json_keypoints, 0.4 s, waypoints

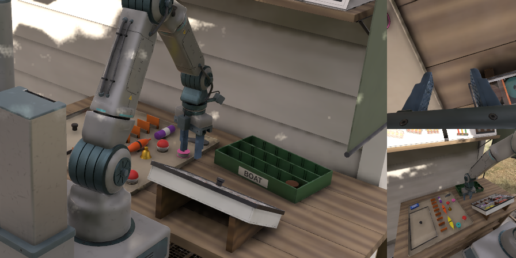R 483 47 95, 0 0 -100, -23 -97 0, 50. Base. Camera -867 -867 895, 76 51 -41, 58 -81 7
{"arm": {"points": [483.3, 46.7, 215.3, 491.1, 80.8, 95.3, 475.3, 12.5, 95.3]}, "base": [0.0, 0.0, 0.000]}

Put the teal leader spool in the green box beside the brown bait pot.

{"arm": {"points": [377.4, 167.3, 207.2, 386.3, 201.6, 87.3, 368.3, 133.8, 87.1]}}
